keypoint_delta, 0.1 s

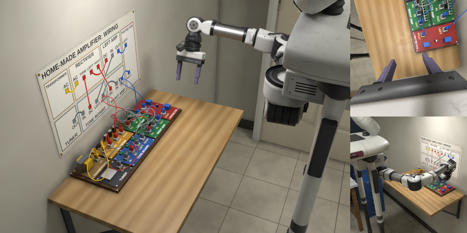R 29 793 1337, -17 92 -34, -90 -1 43, 70. Base. Camera 959, -2 59 81, 100 3 0

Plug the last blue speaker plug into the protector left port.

R559496488504503507504504507
